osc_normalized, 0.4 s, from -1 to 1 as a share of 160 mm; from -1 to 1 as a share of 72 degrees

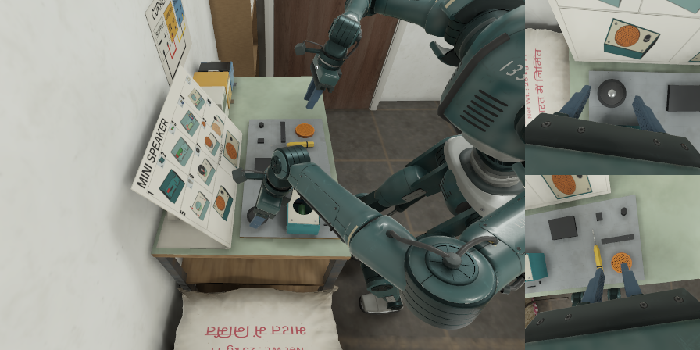R 418 -196 972, 31 2 -95, 9 -100 0, 31. L 558 131 887, 34 -6 -94, -19 -98 0, 76. Base. Camera 517 496 1489, 5 -62 -78, -100 -4 -3

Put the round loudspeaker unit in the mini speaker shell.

[-0.002, 0.000, 0.000, 0.000, 0.000, 0.000, 0.43, 0.012, -0.006, -0.055, 0.000, -0.003, 0.000, -0.38, 0.000, 0.000, 0.000]
